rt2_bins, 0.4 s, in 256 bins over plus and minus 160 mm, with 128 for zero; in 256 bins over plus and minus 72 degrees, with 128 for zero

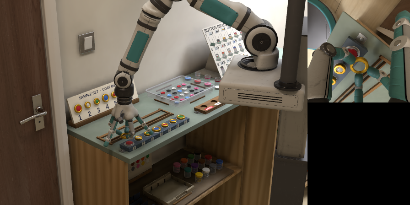R 552 114 47, 1 0 -100, 73 -68 1, 33, tips 0 -24 132, 101 -34 139, 15 21 132, -14 19 132, -101 -33 139. Base. Camera -89 1738 955, 28 -87 -40, -95 -30 -1

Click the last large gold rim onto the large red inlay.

0 115 134 119 128 128 125 225 128 128 128 128 128 128 128 128 128 128 128 128 128 128 128 128 128 128
